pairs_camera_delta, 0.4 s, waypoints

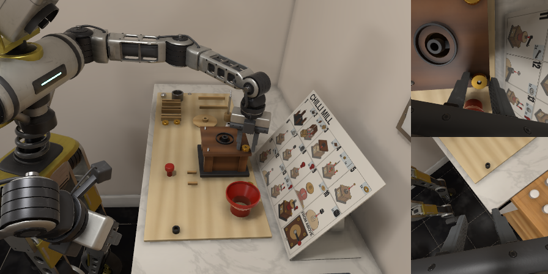R -186 175 572, 13 43 89, 93 25 -26, 42. L 125 29 971, -5 81 59, 97 17 -15, 33. Camera 706, 6 -81 -58

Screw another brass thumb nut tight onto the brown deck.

R: position x=+1 y=+0 z=+0 rotation rx=+0.0 ry=-0.1 rz=-0.1 | L: position x=-1 y=+0 z=+0 rotation rx=+0.1 ry=-1.6 rz=-1.2
